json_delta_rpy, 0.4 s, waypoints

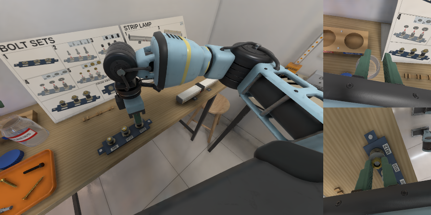R 481 -24 861, 0 0 -100, -100 -7 0, 18. L 559 338 975, 74 13 -66, 17 -99 0, 25. Base. Head -20 48. Camera 224 -27 1183, 63 -23 -74, -34 -94 0

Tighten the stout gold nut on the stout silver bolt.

{"right": {"position": {"x": 0.0, "y": 0.0, "z": -0.7}, "rotation": {"roll": 0.0, "pitch": 0.0, "yaw": -0.1}, "grip": 0.30}, "left": {"position": {"x": 0.3, "y": 0.0, "z": -0.1}}, "base": {"forward": 0.1, "left": 0.0, "turn_left": 0.0}}
